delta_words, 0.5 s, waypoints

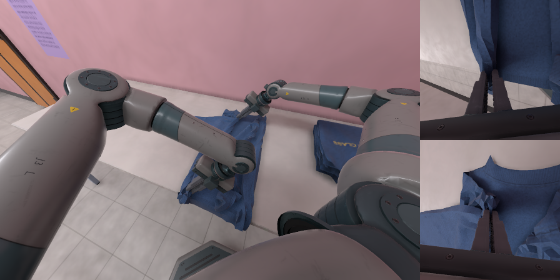R 174 501 676, -46 82 34, 77 56 -31, 4. L -70 503 233, -58 81 4, 76 57 -31, 9. Base. Head -24 46. Camera 1341, 0 72 69, 100 0 0

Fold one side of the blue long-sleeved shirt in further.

R right 6 up 14 near 4 tipaway 0 open 28 L right 4 up 15 tipright 1 open 36 B500500500
